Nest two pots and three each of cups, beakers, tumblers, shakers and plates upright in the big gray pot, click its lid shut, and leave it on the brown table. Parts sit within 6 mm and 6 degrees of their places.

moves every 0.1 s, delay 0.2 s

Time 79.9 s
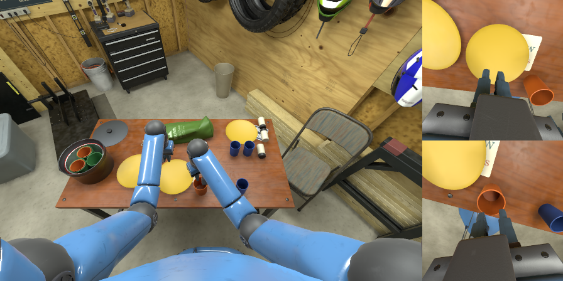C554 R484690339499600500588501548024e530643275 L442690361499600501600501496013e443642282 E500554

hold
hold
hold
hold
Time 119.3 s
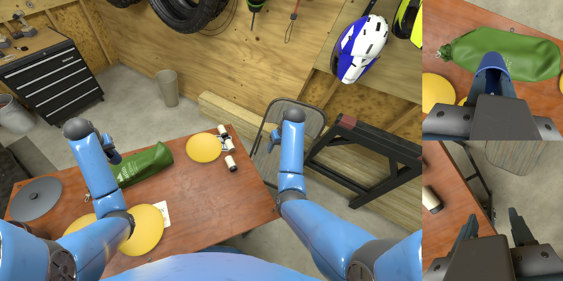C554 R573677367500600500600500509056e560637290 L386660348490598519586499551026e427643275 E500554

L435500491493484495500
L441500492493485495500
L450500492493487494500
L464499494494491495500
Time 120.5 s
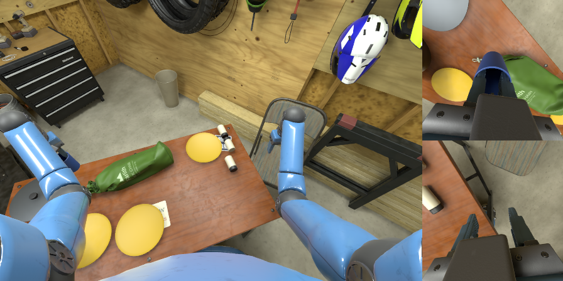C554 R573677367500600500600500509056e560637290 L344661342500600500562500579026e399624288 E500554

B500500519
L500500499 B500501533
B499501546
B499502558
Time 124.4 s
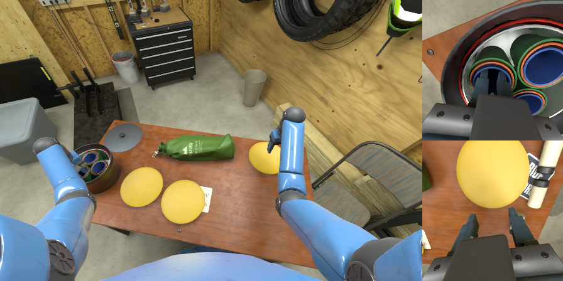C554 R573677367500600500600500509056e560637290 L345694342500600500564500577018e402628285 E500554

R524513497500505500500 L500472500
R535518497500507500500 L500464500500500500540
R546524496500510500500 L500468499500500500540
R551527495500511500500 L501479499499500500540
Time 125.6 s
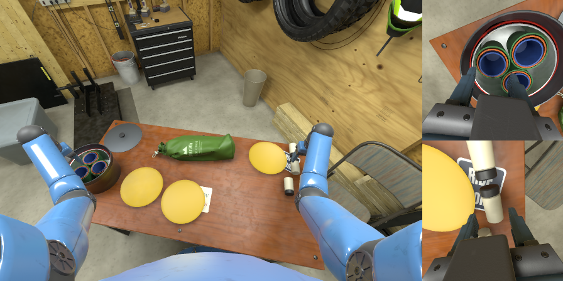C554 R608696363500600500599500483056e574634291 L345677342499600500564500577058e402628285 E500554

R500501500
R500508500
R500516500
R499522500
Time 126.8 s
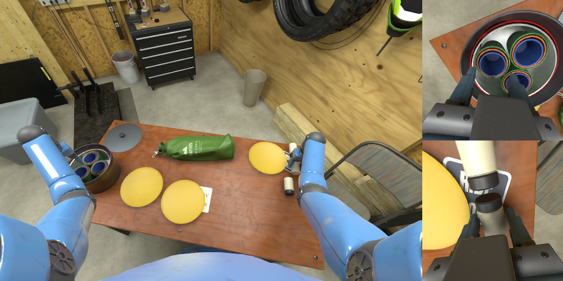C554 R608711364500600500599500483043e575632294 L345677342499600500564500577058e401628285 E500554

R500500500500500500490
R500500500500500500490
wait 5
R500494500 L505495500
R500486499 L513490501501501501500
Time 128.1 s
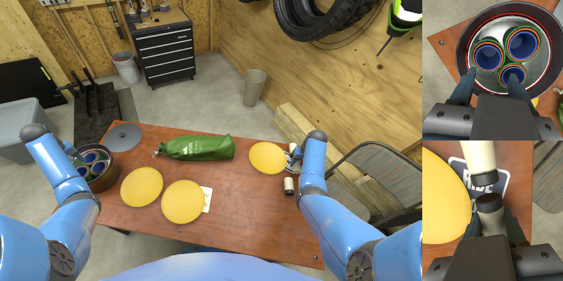C554 R608704363500600500599500483040e574634291 L354674343497600504565499576058e410634282 E500554

R466469481504494499500 L565500508508504504500
R459465478504492499500 L566501508508504504500
R456464476504492499500 L566502508507504504500
R457466476504492498500 L565502508507504505500
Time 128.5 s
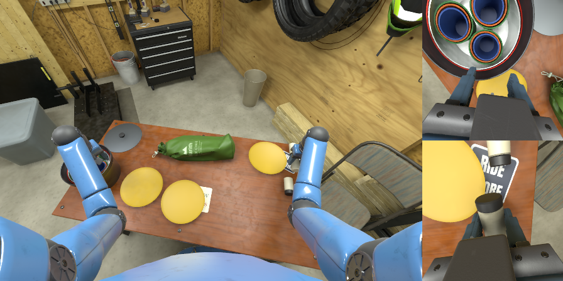C554 R598692358501600505599499489040e567641281 L377673346491599513569496572058e423642275 E500554

R462471479504493499500 L566502509507505505500
R469476483503494499500 L566502509507505505500
R478483488502495499500 L566501509508504505500
R486490493501497500500 L566501509508504505500
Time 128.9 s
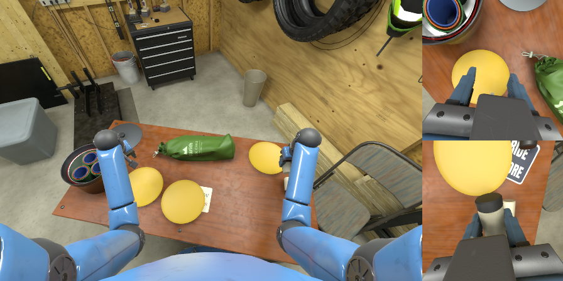C554 R580677348503599512600497501040e559647269 L407673350484596525574495567058e437648265 E500554

R494496497 L565501508507504505500
L565501508507504505500
L566501509507504505500
L566501509507504505500
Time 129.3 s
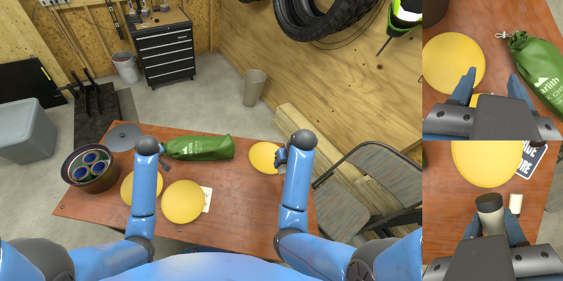C554 R573672344503599514600496506040e556648265 L435674354478591536578494562058e445649259 E500554

L566501508506504506500
R499499500 L565501509506504506500
L565500509507504506500
L564500508507504506500
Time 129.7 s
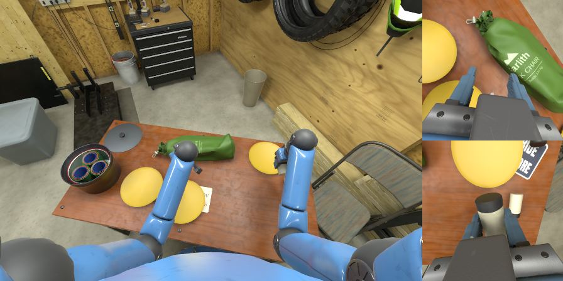C554 R573672344503599514600496506040e556648265 L464674358472584546582496557058e451649261 E500554

L558500507506503505500
L550500506504503504500
L535500504503502503500
L520500502502502502500
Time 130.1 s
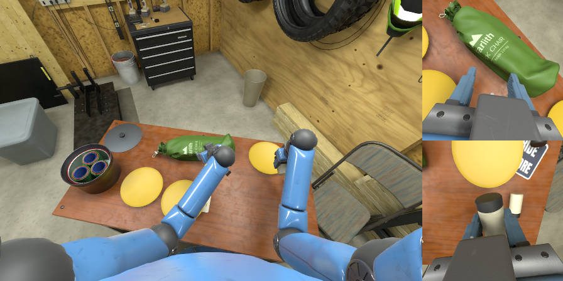C554 R573672344503599514600496506040e556648265 L492674362467576556585499552058e463645267 E500554

L509500501
L502499500
hold
hold
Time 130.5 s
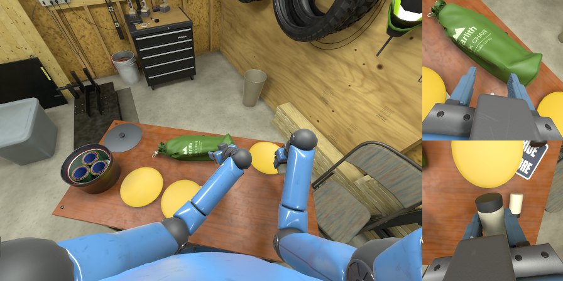C554 R573672344503599514600496506040e556648265 L503675363465573559587501550058e469643270 E500554

hold
B499500494
B499500483
B498499470
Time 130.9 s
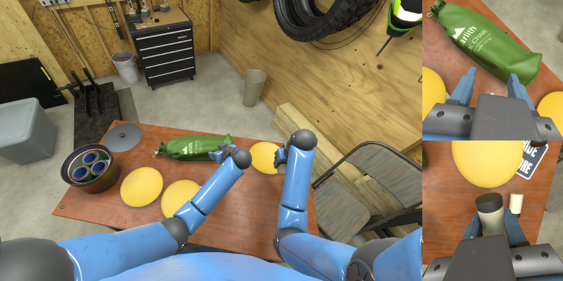C554 R573672344503599514600496506040e556648265 L503674363466573559587500550058e469643270 E500554

B496499459
B495499449
B495500440
B494499433
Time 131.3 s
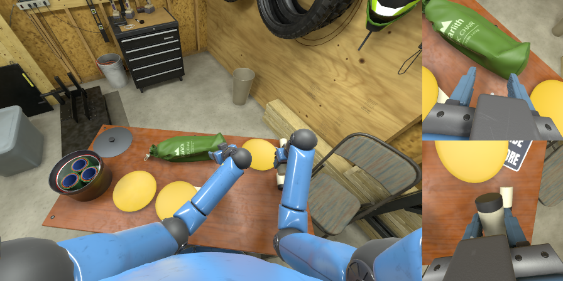C554 R573672344503599514600496506040e557648265 L503675363466573559587500550058e469643270 E500554

B493499428
B493499425
B493500424
B494500426
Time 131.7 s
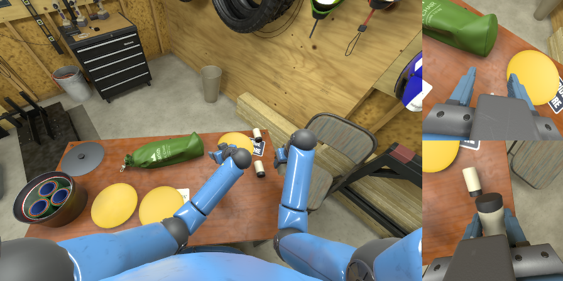C554 R573672344503599514600496506040e556648265 L503675363466573559587500550058e469643270 E500554

B494499429
B494499434
B495499441
B496500450
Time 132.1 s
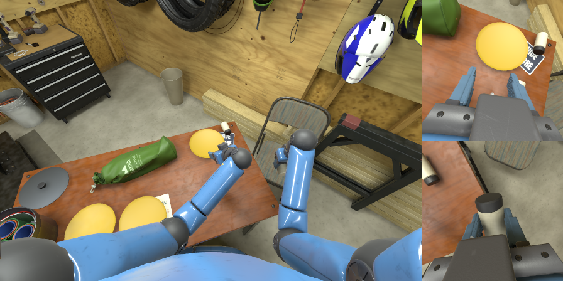C554 R573672344503599514600496506040e557648263 L503674363466573559587500550058e470643271 E500554

B497500461
B497500473
B498499485
hold
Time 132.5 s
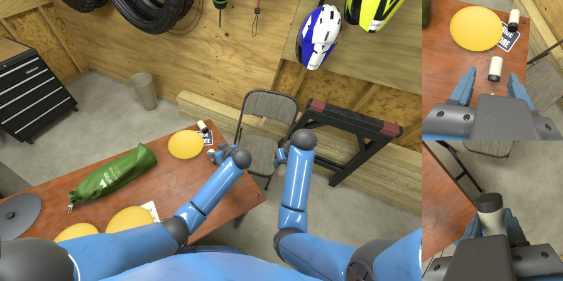C554 R573672344503599514600496506040e556648265 L502674363466573559587500550058e469643271 E500554

hold
hold
L499506501
L499514501
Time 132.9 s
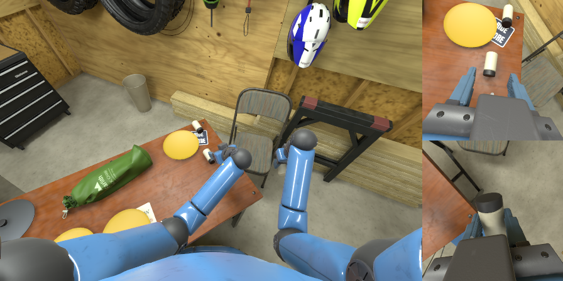C554 R573672344503599514600496506040e556648265 L502674363466573559587500550058e469643271 E500554

L498527503
L498538505
L497544506500499500500
L497544507
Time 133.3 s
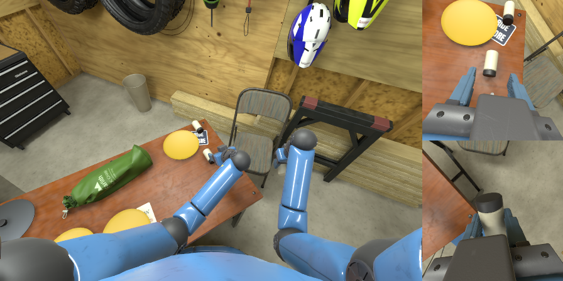C554 R573672344503599514600496506040e556648265 L502681364466573559587500550058e469643271 E500554

L496536508
L495527509
L497523505
L499522501
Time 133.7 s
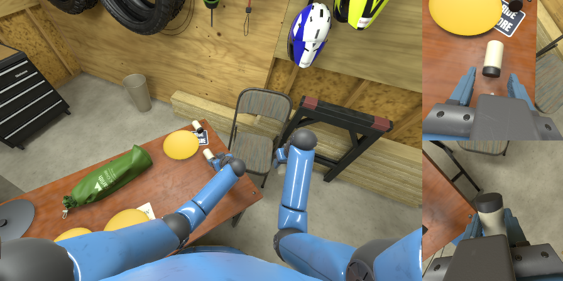C554 R573672344503599514600496506040e556648265 L500700367465573558586501551058e470641273 E500554

L500519500
L500514500500500499460
L500508500500500499460
L500504500500500500460
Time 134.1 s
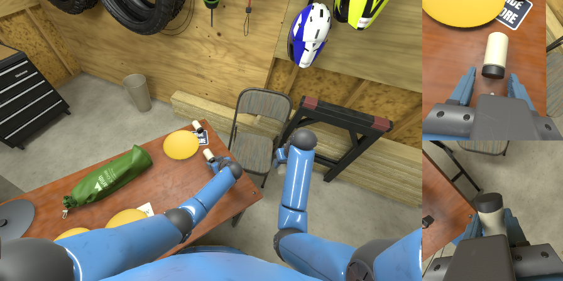C554 R573672344503599514600496506040e556648265 L500709369465573559586501551058e472639277 E500554

L500502499
L500500499500500500460
L500500499500500500490
L500500500500500500490
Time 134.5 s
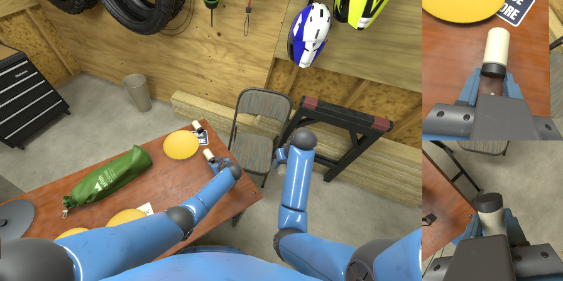C554 R573672344503599514600496506040e556648265 L500712369465573559586500551041e473639278 E500554

L500500500500500500490
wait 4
R499500500500495499500 L500493500
R498500500500488498500 L500483500
R496500500499478497500 L499467500
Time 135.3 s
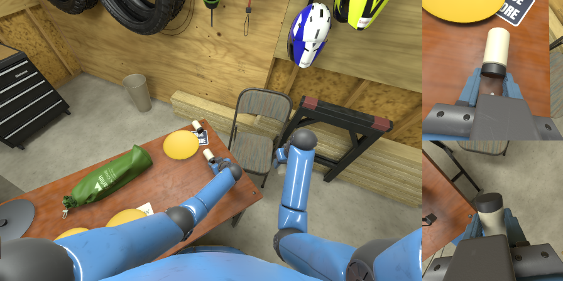C554 R573672344503599514600496507040e556648265 L500712369465573559586500551041e473639277 E500554

R494500500499469495500 L497452500501500499500
R493500500499461494500 L491442499501498495500
R492500500498455493500 L483437498501495491500
R491500500498452493500 L471441496502492485500
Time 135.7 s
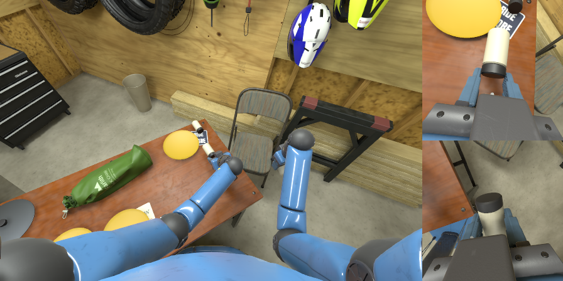C554 R571673345503599514585490551040e555648265 L498692368468574559586496552041e467643272 E500554

R491500500498452493500 L459451495502489478500
R491500500498452493500 L448464493501485472500
R491500500497452493500 L441476492500482468500
R492501500498457493500 L437485492498481466500
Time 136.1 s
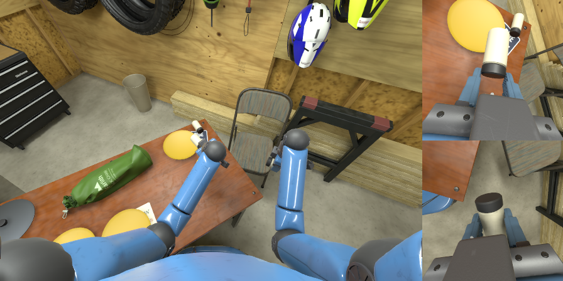C554 R567673345504599514537486592040e555648265 L485672366481580557575474561041e459646267 E500554

R494500501499464494500 L436489492497481466500
R496500500499475496500 L437489491495480466500
R498500500499485498500 L438490491492480466500
R499500500499493499500 L438490491490481467500
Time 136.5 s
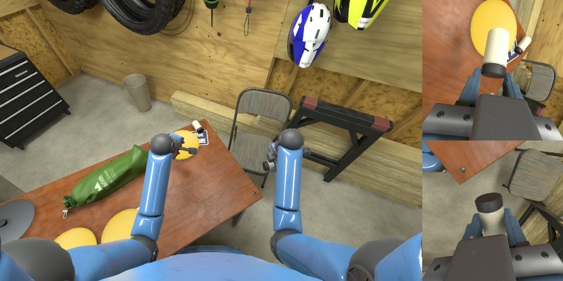C554 R564673345505599514473488596040e554648265 L454665362512585552526447581041e444649259 E500554

R500500500500498500500 L437489491488481468500
L437489491486482468500
R500499500500500500500 L437489491485483469500
L442489492485485472500
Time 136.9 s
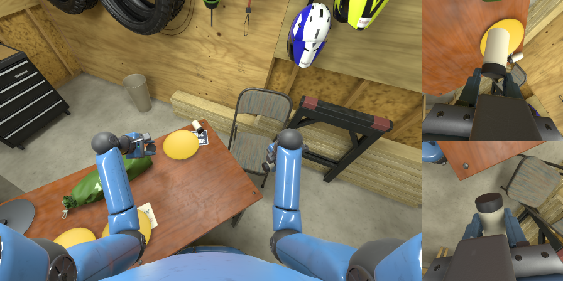C554 R564673345505599513467489594040e554648265 L430661358537581546482458589041e437648263 E500554

L451490493486487476500
L466493495489491484500
L480495497493495491500
L491497498497498496500
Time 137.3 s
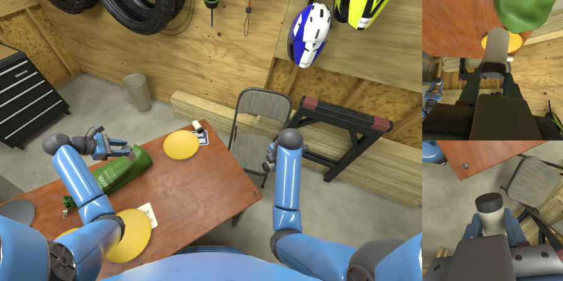C554 R564673345505599513467489594040e554648265 L406656354559570540451491587041e421643272 E500554

L498499499
hold
L501500500500500500500
L500500500
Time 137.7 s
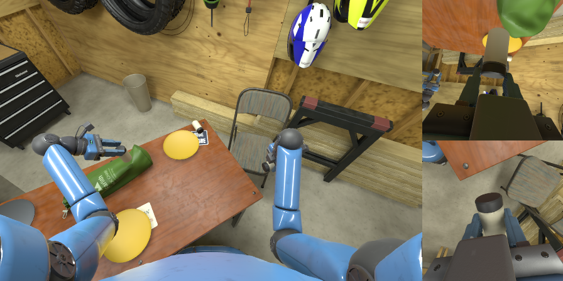C554 R564673345505599513467489594040e554648265 L403655354562568539449498586041e416641274 E500554

B499503503
B496509509
R499499499 B493516517
B490522524
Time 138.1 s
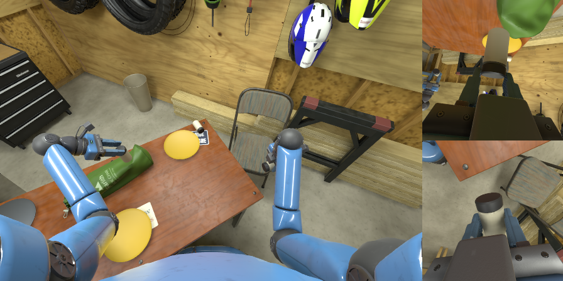C554 R563674345504599513467489594040e552648264 L402655354562568539449498586041e415640274 E500554

B487528530
B485533535
B483537540
B481539544
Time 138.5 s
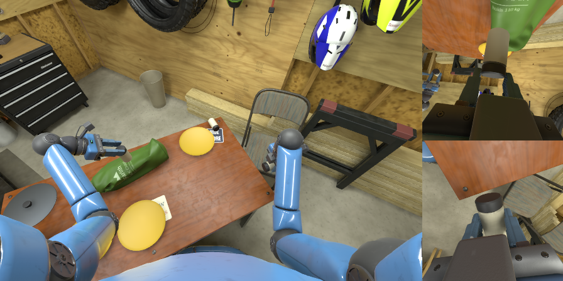C554 R564673345505599513467489594040e556648264 L403656354562568539449498586041e419640276 E500554

B480542546
B479544548
B478545550
B478545550
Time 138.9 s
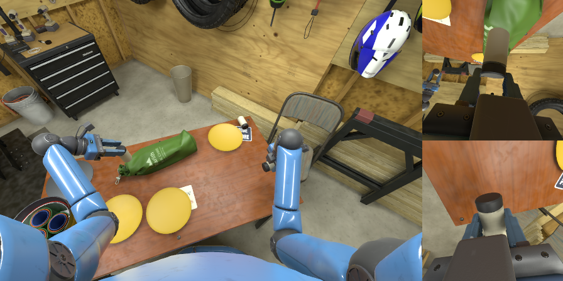C554 R564673345505599513467489594040e557648264 L402656354562568539449498586041e419640276 E500554

B479544548
B480541546
B482538543
B484535539
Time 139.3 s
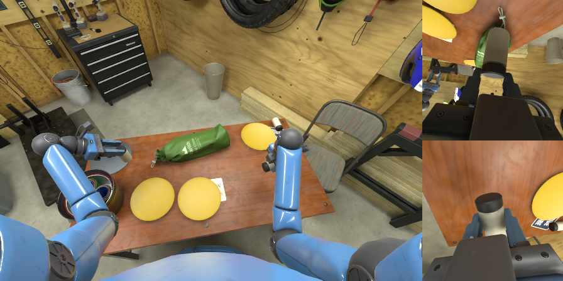C554 R564673345505599513467489594040e558648265 L403656354562568539449498586041e420640277 E500554

B486531534
B488525528
B491520522
B494514515
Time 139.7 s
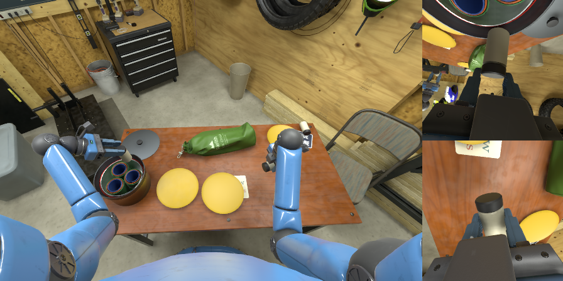C554 R564673345505599513467489594040e556648265 L403656354562568539449498586041e419641276 E500554

B497507508
hold
hold
hold
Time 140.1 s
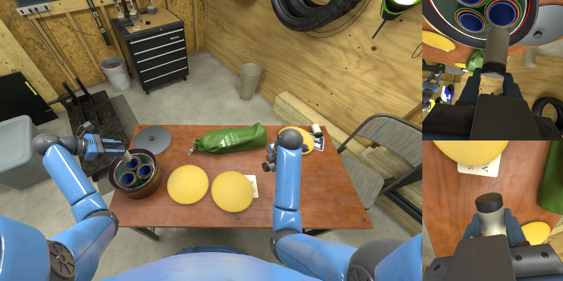C554 R564673345505599513467489594040e555648265 L403656354562568539449498586041e417641274 E500554

hold
hold
hold
hold
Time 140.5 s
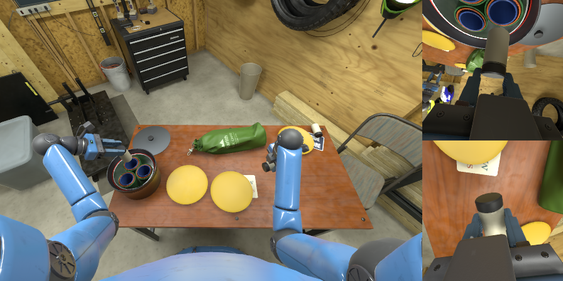C554 R564673345505599513467489594040e553648264 L403656354562568539449498586041e416641274 E500554

hold
hold
L501506502499501500500
L500515503498501499500
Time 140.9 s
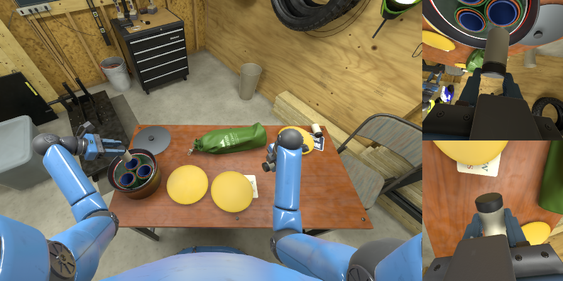C554 R564673345505599513467489594040e554648265 L403656354562568539449498586041e416641274 E500554

L499525502498501499500
L500533501
L500534500
L500532500
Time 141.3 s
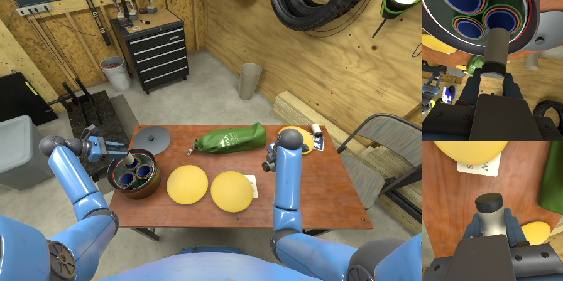C554 R564673345505599513467489594040e554648265 L403664355564568536450501587041e416640275 E500554

L500531500
L500529500
L500524500
L500518500500500501510
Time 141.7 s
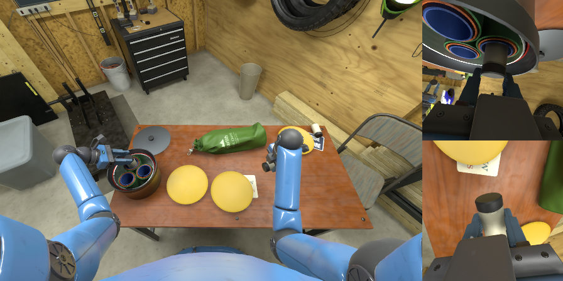C554 R564673345505599513467489594040e554648265 L403679355564568536450501587041e417641274 E500554

L500510500500500501506
L500504500
hold
hold
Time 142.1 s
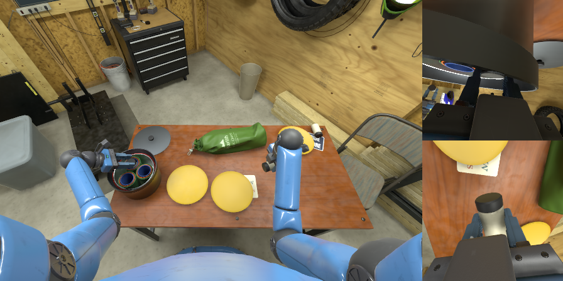C554 R564673345505599513467489594040e554648265 L403685355563569536450500587046e418641273 E500554

hold
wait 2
R500506504499500500500 L500494499
R500514511498500500500 L500486500
R500526521497500500500 L500479501
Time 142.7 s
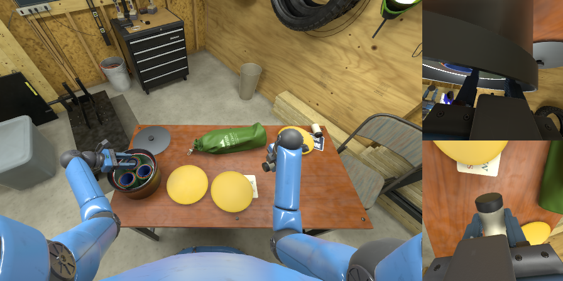C554 R564673345505599513467489594040e554648265 L403686355563569536450500587047e418641274 E500554

R500537529495499501500 L501476505500500499469
R500543533494499501500 L501479516500501499500
R500541532495499501500 L500484525500502500500
R500530524497499500500 L500494522500502500500
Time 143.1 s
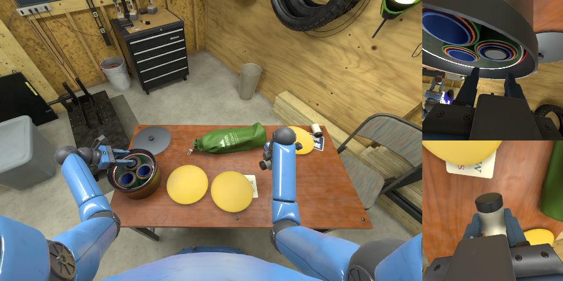C554 R564685354504600507467494594040e554646272 L403677356563568536450500587047e417641274 E500554

R500518515499500500500 L500502513
R500507506500500500500 L500503505500501500500
hold
R500499499
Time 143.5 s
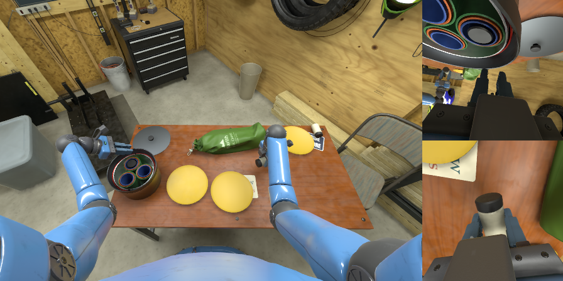C554 R564699364504600501466500594040e555641283 L403674364564568534452501588016e414637281 E500554

hold
R500501501
R500506501
R499512500
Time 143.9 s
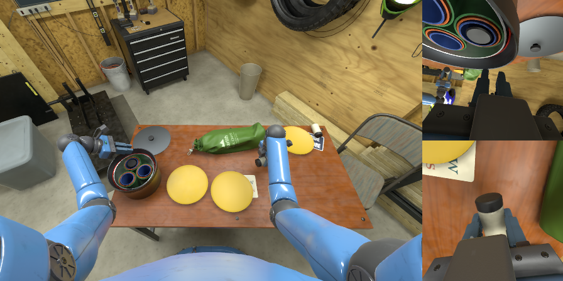C554 R564699365504600502466500594040e555641284 L403674365565568534453501588016e414636282 E500554

R499519499
R500523499 L500499499
R500520500
R500513500500500500517
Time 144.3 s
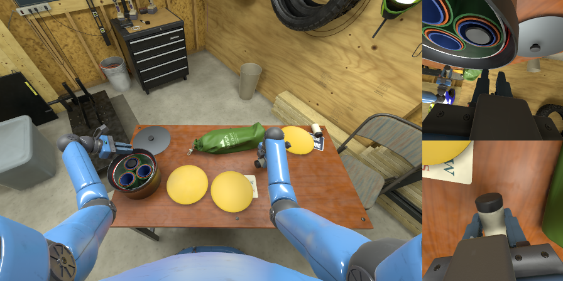C554 R564704364504600501466500594040e555641284 L403675365564568534453501588016e414636282 E500554

R500507500
R500503500
hold
hold
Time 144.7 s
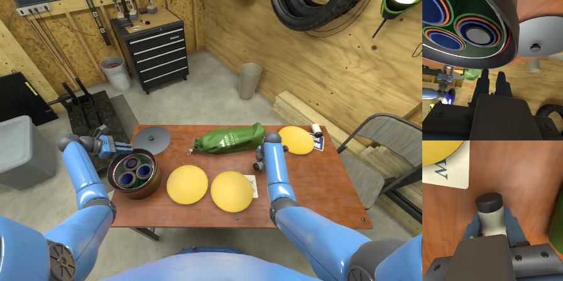C554 R564711365503600501466500594040e555641285 L403675365564568534453501588016e414636282 E500554

R500500500
hold
hold
hold
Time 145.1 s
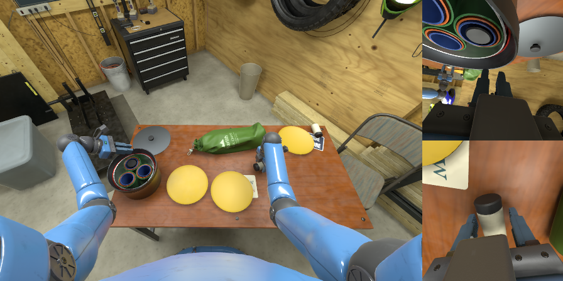C554 R564712364503600501466500594057e555641285 L403675365564568534453501588016e414636282 E500554

R500492500
R500483500
R500473500
R500466499500502500500
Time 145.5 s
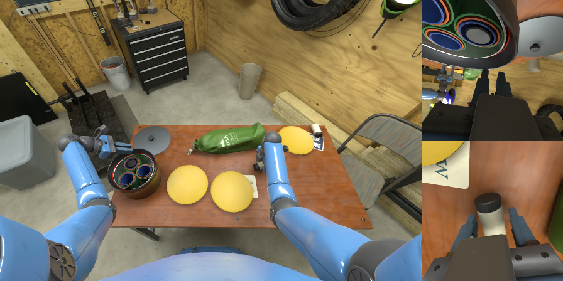C554 R564709365504600501466500594057e555641285 L403675365564568534453501588016e414636282 E500554

R499472499501509499500
R497483499502518497500
R495492498504531494500
R494496497507541493500
